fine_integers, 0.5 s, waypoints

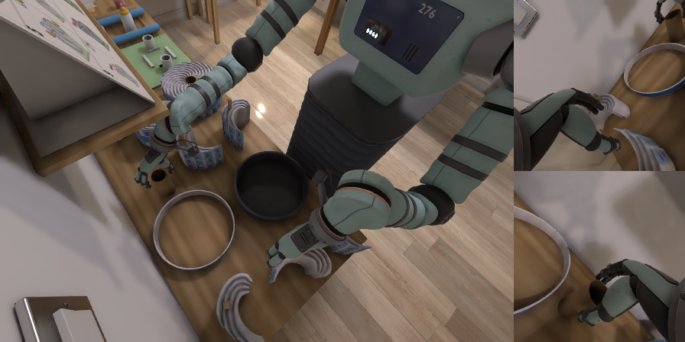R 655 -192 819, 3 0 -100, 100 0 3, 58, tips 13 4 105, 20 75 106, 5 74 105. L 527 185 937, -3 4 -100, -99 12 3, 55, tips 13 -5 105, 20 -71 106, 5 -74 105. Base. Camera 651 187 1424, -34 -33 -88, -78 63 6
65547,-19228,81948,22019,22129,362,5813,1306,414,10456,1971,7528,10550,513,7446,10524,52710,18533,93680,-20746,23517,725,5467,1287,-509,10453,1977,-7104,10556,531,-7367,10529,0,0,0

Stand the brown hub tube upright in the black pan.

65472,-19254,81126,22218,22326,3,4314,1306,1207,10456,1968,6786,10549,510,6517,10528,65113,18583,90832,-18329,25030,1181,4050,1286,-1256,10458,1978,-6537,10557,530,-6585,10533,-7,-3,0
